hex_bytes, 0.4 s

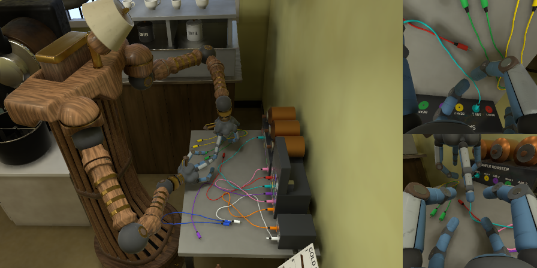R -26 1227 1244, 73 7 68, 44 71 -55, 76, tips 0 -48 179, 48 0 179, 0 48 179, -48 0 179. L 90 1224 1401, 8 99 12, -86 0 52, 10, tips 0 15 162, 138 0 164, 0 -15 162, -137 0 165. Base. Camera 1328, -3 64 77, 100 5 0

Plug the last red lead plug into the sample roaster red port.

A557C56AB5279448559C080080080080080080080080080080080080079387B9227A59603A9E168007F78038118007E78008008007C18007D1800800800
